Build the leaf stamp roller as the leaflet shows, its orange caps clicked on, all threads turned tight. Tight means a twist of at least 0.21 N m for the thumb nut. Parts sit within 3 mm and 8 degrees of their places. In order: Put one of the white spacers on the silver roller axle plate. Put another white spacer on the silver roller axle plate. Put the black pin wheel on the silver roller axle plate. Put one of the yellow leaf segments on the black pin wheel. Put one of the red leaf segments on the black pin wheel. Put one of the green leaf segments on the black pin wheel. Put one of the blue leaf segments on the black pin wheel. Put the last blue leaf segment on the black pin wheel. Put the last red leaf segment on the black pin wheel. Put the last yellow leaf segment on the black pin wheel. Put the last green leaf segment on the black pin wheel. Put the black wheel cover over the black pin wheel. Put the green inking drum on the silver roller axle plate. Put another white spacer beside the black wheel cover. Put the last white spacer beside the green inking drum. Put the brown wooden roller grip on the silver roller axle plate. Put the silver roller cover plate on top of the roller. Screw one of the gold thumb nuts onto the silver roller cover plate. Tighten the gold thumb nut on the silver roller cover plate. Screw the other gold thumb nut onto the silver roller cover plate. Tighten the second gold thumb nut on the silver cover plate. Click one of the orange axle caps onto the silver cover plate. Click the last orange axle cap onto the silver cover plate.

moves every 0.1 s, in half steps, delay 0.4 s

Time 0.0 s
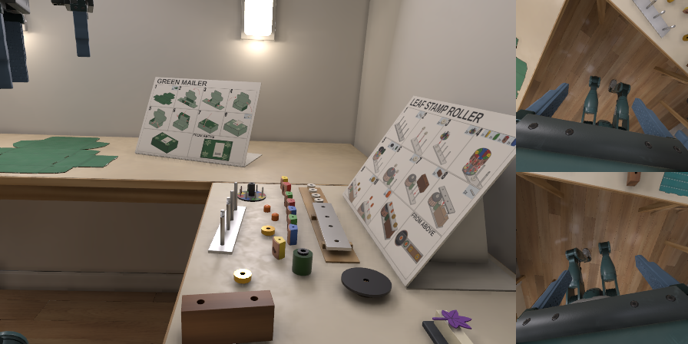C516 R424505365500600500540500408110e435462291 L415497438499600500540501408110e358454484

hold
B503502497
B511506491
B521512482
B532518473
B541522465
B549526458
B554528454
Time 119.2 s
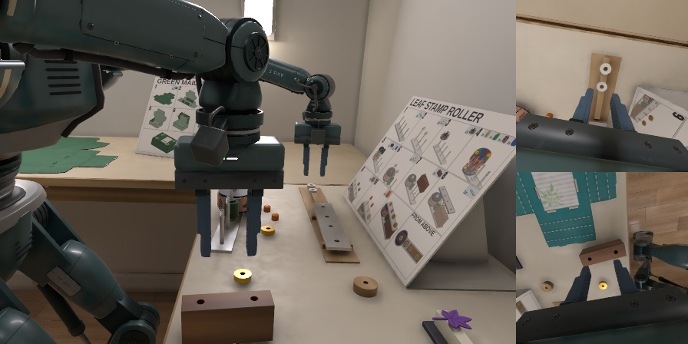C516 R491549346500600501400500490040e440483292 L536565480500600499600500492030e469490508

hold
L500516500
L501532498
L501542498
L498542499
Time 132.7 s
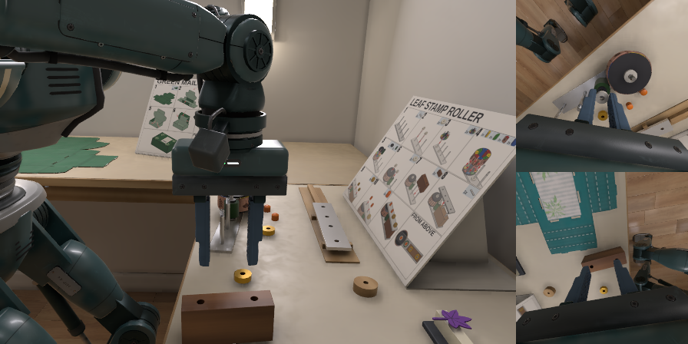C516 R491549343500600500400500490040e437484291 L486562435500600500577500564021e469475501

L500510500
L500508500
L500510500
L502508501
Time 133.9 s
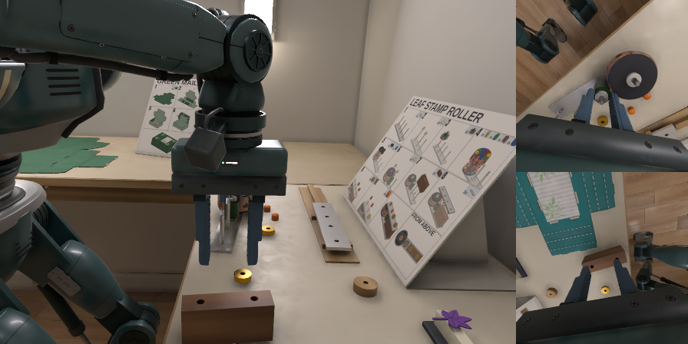C516 R491549343500600500400500497040e437484291 L486566436500600500577500564030e470477500

R498520513500592500500 L501452563
R499520512498592499500 L504472594
R499522509498586499500 L503488610e443496592
R500520507500576500500 L503490610
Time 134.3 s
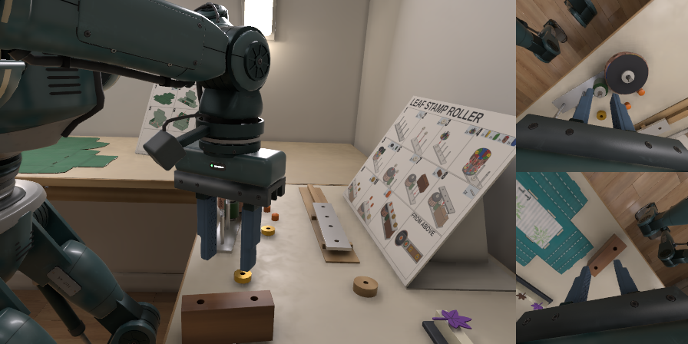C516 R491552347500600500414500551040e440483292 L486559437500600500577500564030e469474502

R499518504500554500500 L501490609
R501514503500532500500 L501492609
R499508502500514500500 L503490610
L504490609
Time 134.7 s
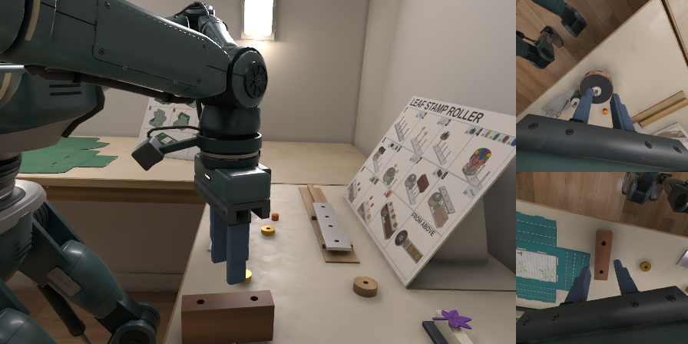C516 R491556349500600500463500593040e442484293 L486553457500600500577500564030e458471519

L504492597
L501494580
L501494559
L501496534
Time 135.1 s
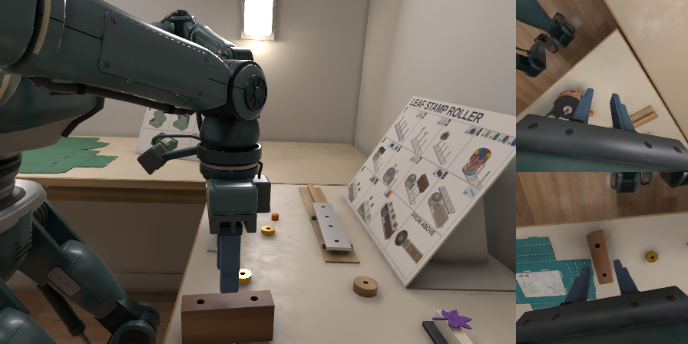C516 R490559349500600500483500599040e443485294 L486551481500600500577500564030e442475535

L502498516
L501500506
hold
hold
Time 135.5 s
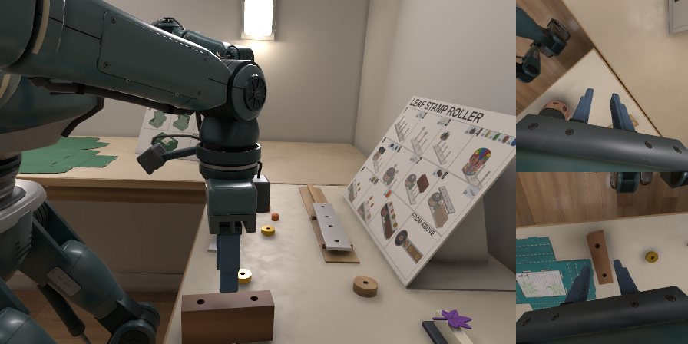C516 R490558350500600500483500599040e443485294 L486549496500600500577500564030e430479544

R501512498500502500500
R503526499500504500500
R503540499
R501546498
R499544497
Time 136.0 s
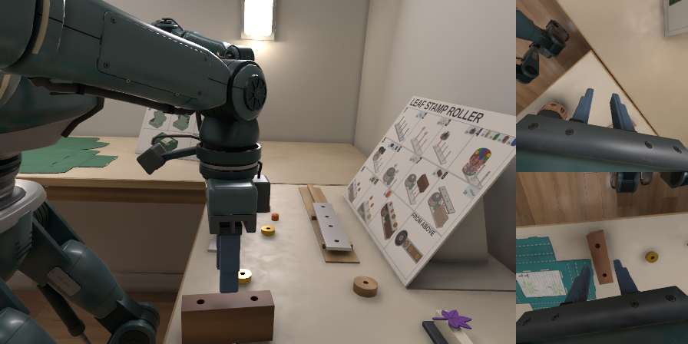C516 R490558349500600500483500599040e443485294 L486549498500600500577500564030e429480544

R500538500e508506503
R500526500e507502504 Le499506502
R500518500
hold
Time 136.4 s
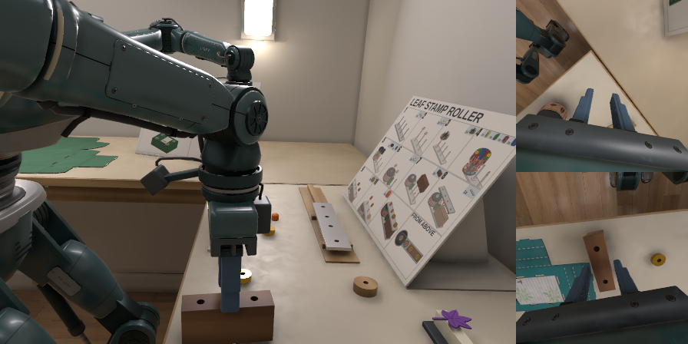C516 R491566349500600500485500599040e445487294 L486549498500600500577500564030e429480544

R500502500
hold
hold
R500500500500502500460
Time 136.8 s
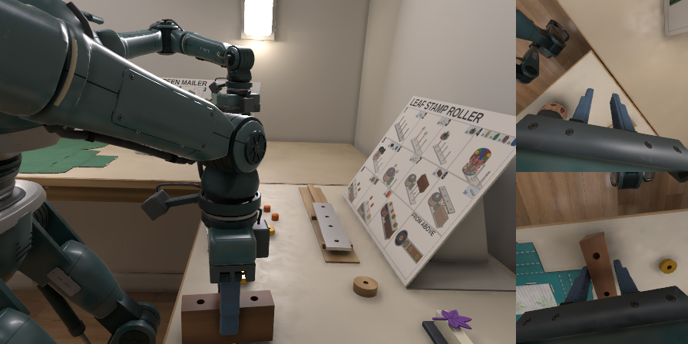C516 R491572349500600500485500599040e446489295 L486549498500600500577500564030e429481544

hold
hold
hold
R500498500
R500488500
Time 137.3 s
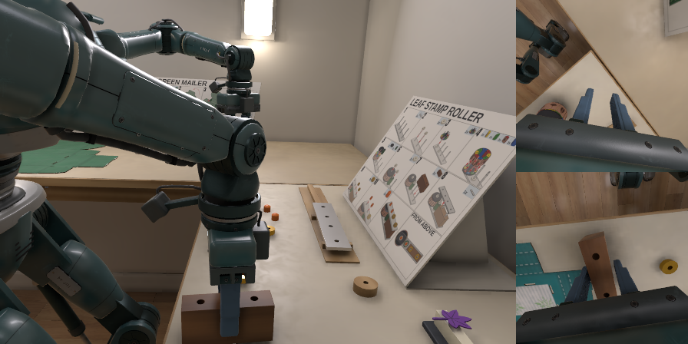C516 R491573349500600500485500599037e446489295 L486549498500600500577500564030e429480544

R500472500500498500500
R502444501501492498500
R499420504500484500500
R498408525500468500500
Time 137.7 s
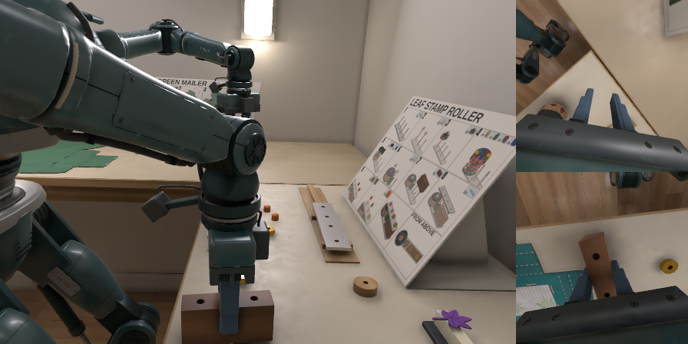C516 R491573349500600500486500599031e446489295 L486549498500600500577500564030e429480544

R496414553500450500500e519464518
R493442582500442500500e545460537
R491470603500442500500
R491490613500442500500
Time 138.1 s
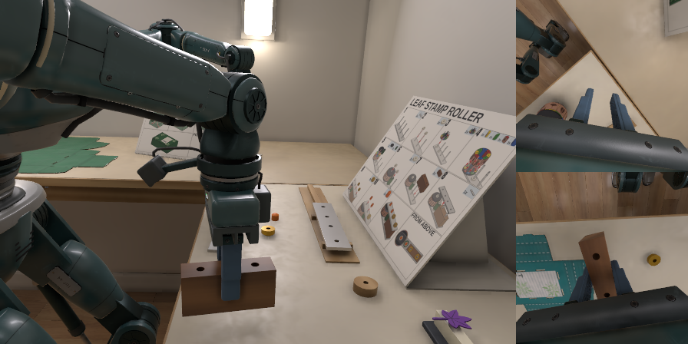C516 R491559350500600500477500597031e443486294 L486549498500600500577500564030e429480544

R491498617500440500500
R492500615500440500500
R491500617500440500500e565488593
R490500614500442500500e558490597
